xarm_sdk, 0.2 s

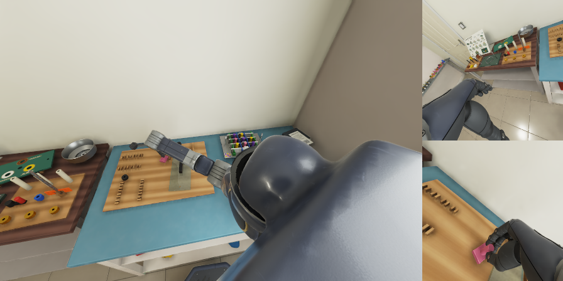R 629 -334 58, 0 0 -100, 77 -64 0, 5, tips 13 35 124, 24 58 126, 6 51 123, -10 40 63, -21 39 57. L 354 395 374, 0 0 -100, -100 0 0, 96, tips 15 12 123, 21 -106 124, 4 -106 125, -13 -107 122, -28 -104 102. Base. Head -52 44. Camera 84 -64 693, 44 -57 -70, -79 -62 0
right.set_servo_cartesian([628.8, -333.6, 58.2, 179.9, -0.1, 50.5])
right.set_gripper_position(42)
right.move_thumb(13.4, 34.8, 123.9)
right.move_index(24.4, 58.1, 126.3)
right.move_middle(5.6, 51.0, 123.1)
right.move_ring(-9.6, 40.0, 63.2)
right.move_little(-20.7, 39.1, 56.7)
left.set_servo_cartesian([354.2, 394.6, 373.5, 179.9, -0.1, -90.1])
left.set_gripper_position(850)
left.move_thumb(15.1, 12.1, 123.1)
left.move_index(21.1, -105.7, 124.2)
left.move_middle(4.0, -106.2, 125.3)
left.move_ring(-12.5, -106.9, 121.6)
left.move_little(-28.1, -104.4, 102.2)
base.move(0.0, 0.0, 0.0)
head.move(-51.9, 44.0)

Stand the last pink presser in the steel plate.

right.set_servo_cartesian([628.8, -333.7, 57.9, 179.9, -0.1, 50.6])
right.set_gripper_position(0)
right.move_thumb(16.7, 46.0, 120.4)
right.move_index(22.5, 48.5, 123.3)
right.move_middle(5.5, 50.1, 122.5)
right.move_ring(-9.7, 40.0, 60.9)
right.move_little(-20.2, 40.1, 54.5)
left.set_servo_cartesian([354.5, 394.6, 373.4, 179.9, 0.0, -90.1])
base.move(-0.1, 0.1, 0.0)
